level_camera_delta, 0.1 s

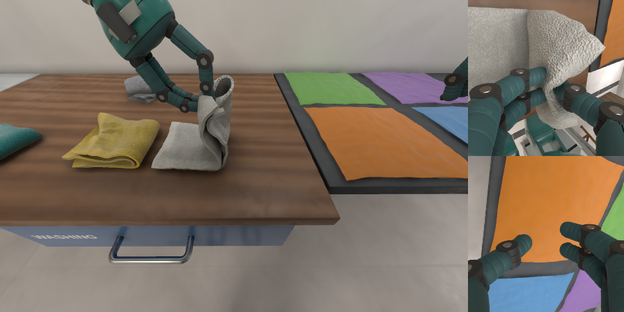R 320 103 204, -4 91 42, -33 -41 85, 27, tips 0 -22 145, 12 22 147, -12 21 147. L -53 121 248, 55 84 -3, 83 -55 -7, 2, tips 0 14 146, 12 -5 146, -12 -4 146. Base. Head 0 45. Camera 1034, 0 71 71, 100 0 0

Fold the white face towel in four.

R500500500500500500499t500500500i500500500m500500500 L482509502498501491498t500486494i500510496m500509496 B500500500
